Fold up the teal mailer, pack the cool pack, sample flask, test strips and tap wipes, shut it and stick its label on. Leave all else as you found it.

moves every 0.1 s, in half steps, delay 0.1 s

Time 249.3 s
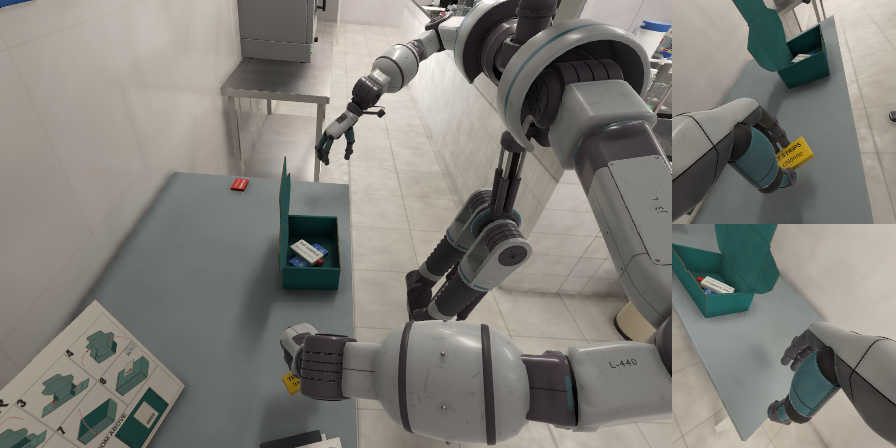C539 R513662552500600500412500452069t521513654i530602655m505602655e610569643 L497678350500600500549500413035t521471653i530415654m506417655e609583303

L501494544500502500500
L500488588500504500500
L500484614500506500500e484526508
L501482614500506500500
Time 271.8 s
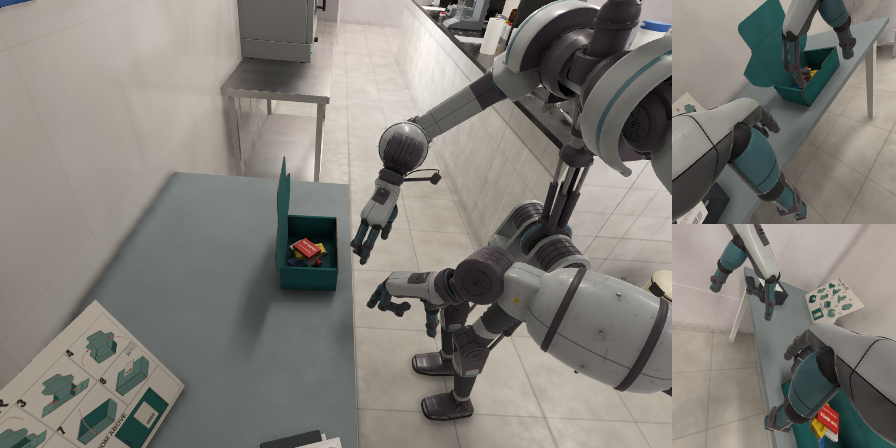C539 R537658429500600500441500419085t521497654i527621655m506585643e580639556 L548662376500600500588500453084t521513652i521371652m508446593e657588290

Ri496506498m502481464
hold
Rm501498492
Rm500499494
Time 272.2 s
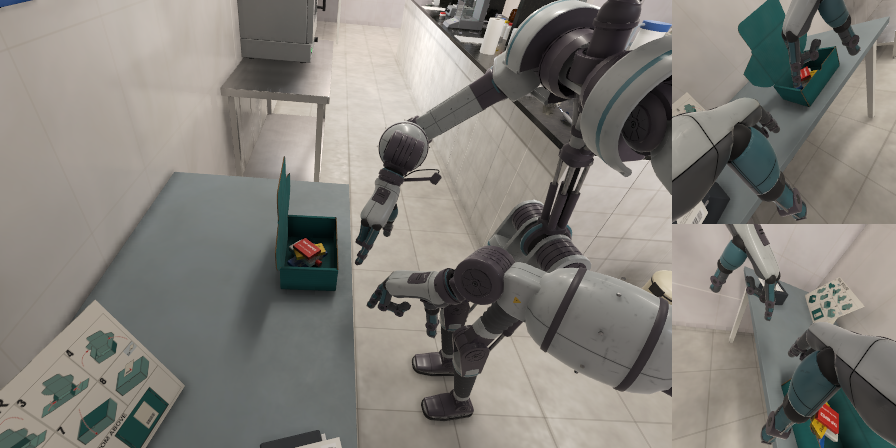C539 R537658429500600500441500419085t521487652i521629653m508555598e580639556 L548662376500600500588500453084t521513652i521371652m508446593e657588290

hold
hold
hold
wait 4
R481496525502490502500t500508502i500497501 L480496505498512502500t500491502i500510502
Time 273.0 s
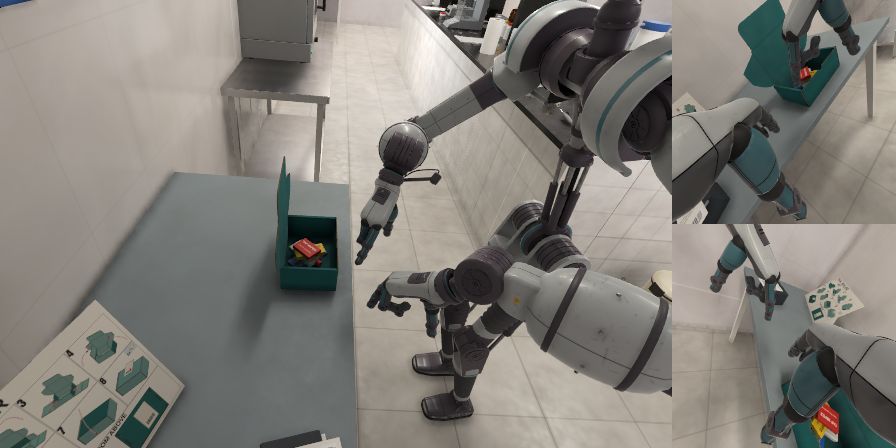C539 R537658429500600500441500419085t521486652i521629653m508554593e580639556 L548662376500600500588500453084t521513652i521371652m508446593e657588290

R464492551502482506500t500511502i500494502 L460490511496526504500t500488502i500513502
R452490566502478506500t500513501i500491502 L445486516496532506500t500486501i500514501
R452492566502476506500t500512500i500490501 L447488518496532504500t500488500i500511500
R452490564502476506500t500510500i500490500 L449488516494532504500t500490500i500511500
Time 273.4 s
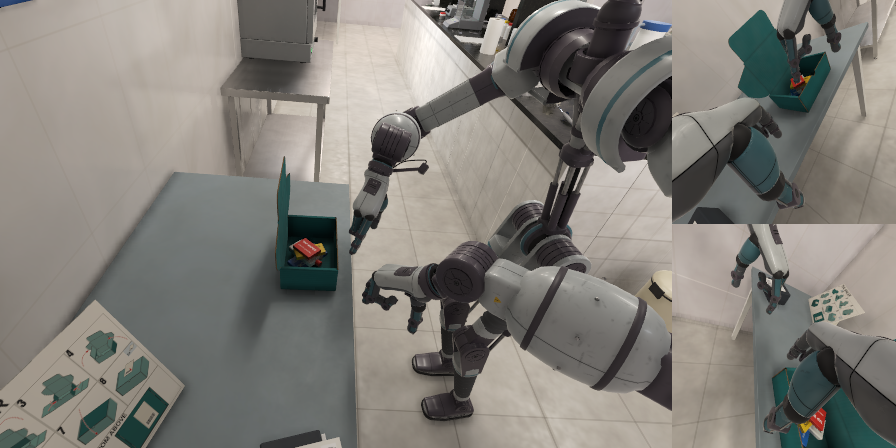C539 R530656439496600501452499413067t521499654i521620655m508554593e579633564 L540660378497600498579501439063t521499653i521386654m508446593e651592291

R454490563502476506500t500509500i500491500 L450486512494532506500t500490500i500510500
R456490563502476506500t500510500i500491500 L450486512496532506500t500490500i500510500
R454490565502476506500t500510500i500490500 L450486514498532506500t500489500i500506500
R454490567502478506500t500509500i500491500 L448486514498532506500t500497500i500505500
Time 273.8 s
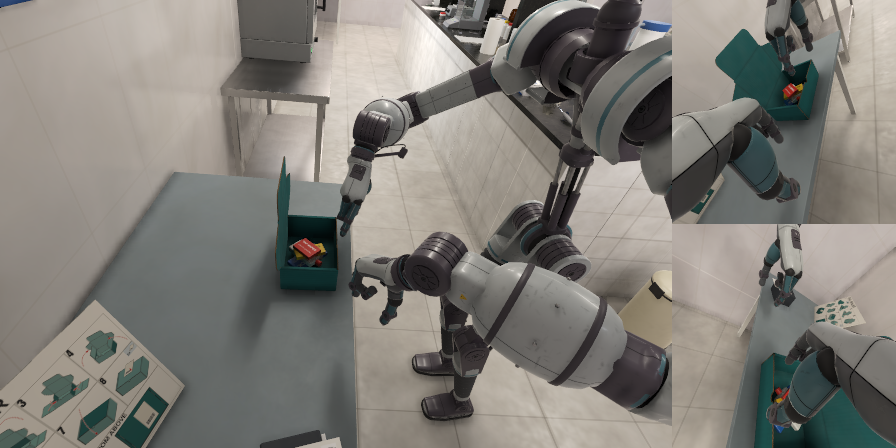C539 R521654452491600502468499405049t521512654i521608655m508554593e578623576 L529657380492600495563501422043t521487653i521399654m508446593e640599294

R454490565502478506500t500502500i500491500 L448486514498532506500t500497500i500504500
R454490565500476506500t500501500i500497500 L450486514498532506500t500497500
R456492565500476506500t500502500i500496500 L450488514498532508500t501500500i500501500
R456490565500478506500 L450488512498532508500t500496500i500505500m500500499
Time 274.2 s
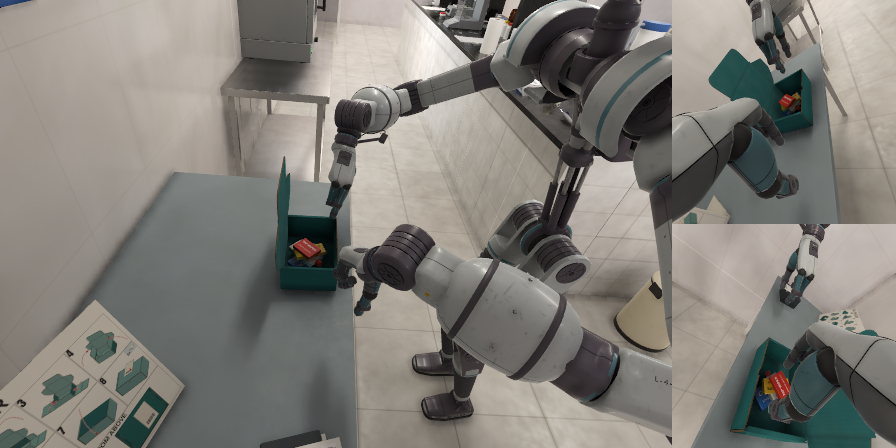C539 R511652465486599500484498401039t521517654i521599655m508554593e578615584 L518654384487599496543502410036t521482653i521404654m508446593e629606299

R456490565500478506500i500496499m500500499 L450486514498532506500t500498500i500501500m500499500
R454490565502476506500t500500499i500499500m501500500 L450486512498532506500t500496500i500504500
R454492565502476506500t500501500 L450486512498532506500t500501500i500498500m500500501
R454492565500478506500 L448486512498532508500t500501500
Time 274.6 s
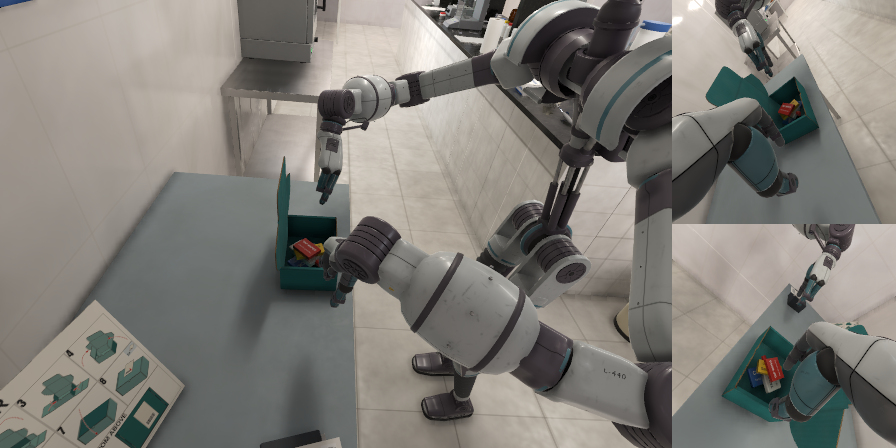C539 R501650478481598498501498400036t521519653i522596655m509554593e580609590 L508652386481598498520502402033t521479653i522406654m508445593e617610305

R454492565500478508500 L448486514500532508500
R454490565500476508500m499500500 L450488514500532508500
R454490565498476506500 L450486512500532508500
R454490565498478506500 L448486510500530506500
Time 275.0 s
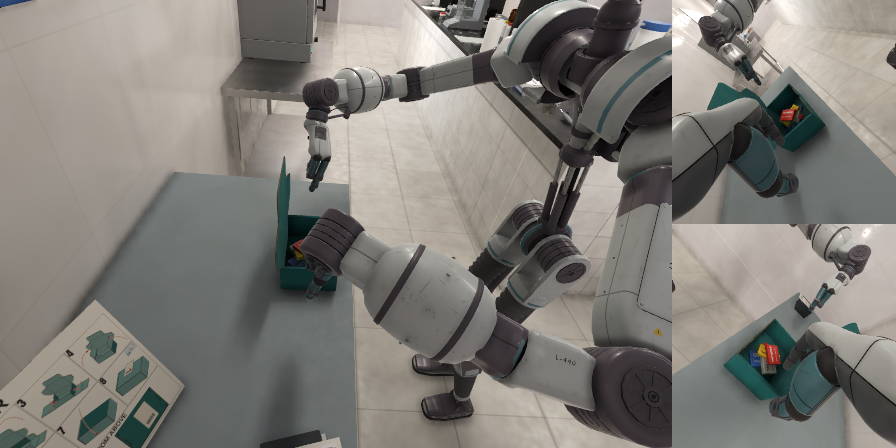C539 R492648492476597493518498402035t521520654i521597655m508554593e580605593 L497649389475597503497502400035t521480653i522404654m508446593e605613312

R454492565498478506500 L448488512502530506500
R454492565500476506500 L448486512502532506500
R458492561500478506500 L452488512500530506500
R473494539500486504500 L470490509500518504500
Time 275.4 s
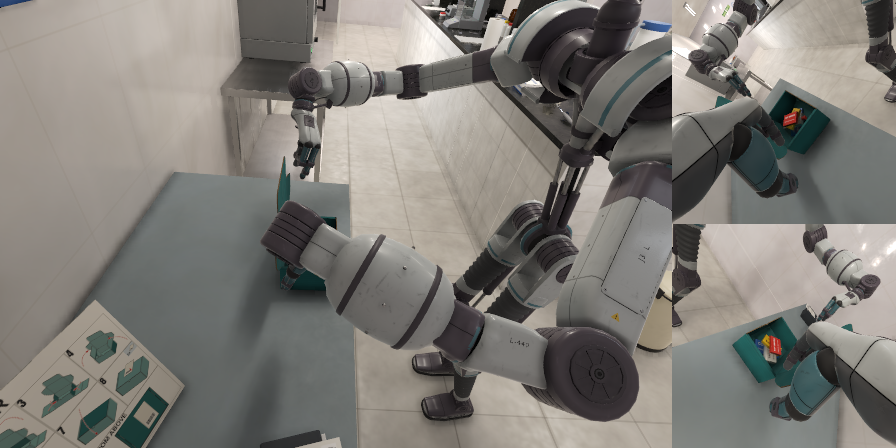C539 R482646505473595487535497406035t521520654i522597655m508554593e578603592 L486646392473596511474503404035t521480653i522404654m508446593e592614319

R490498514 L490498504
hold
L502498498500500502500
hold
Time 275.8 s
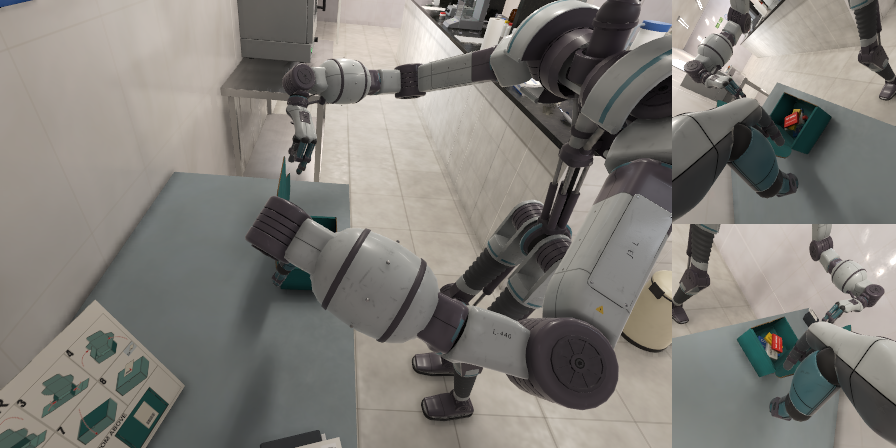C539 R480645508473595486539497408035t521520654i522597655m508554593e576602592 L484645393472595512469503405035t521480653i522404654m508446593e587613323

hold
hold
hold
R495504480500498500500 L489502516500506500500
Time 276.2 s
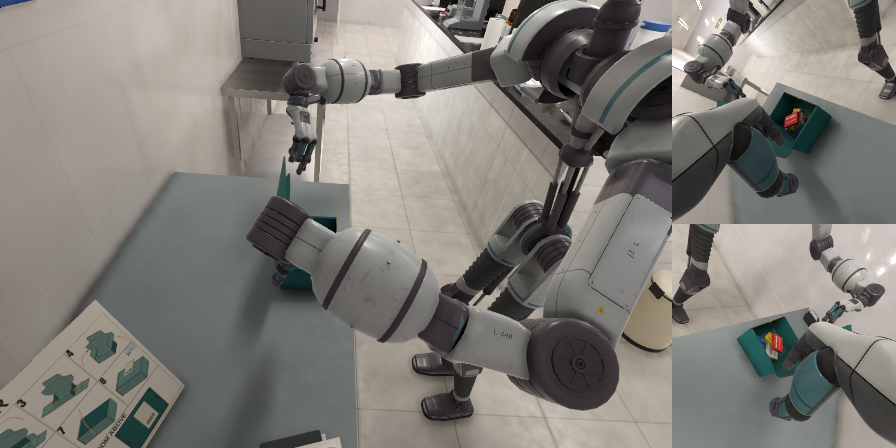C539 R479645508473595486538497408035t521520654i522597655m508554593e576602592 L483645393472595512468502405035t521480653i522404654m508446593e588613323

R489506462500494500500e473502475 L479506533500512500500
R484510451502492500500 L471510545498514498500
R479510453502492500500 L469510543498514498500
R484510451500492500500 L472508547500512500500
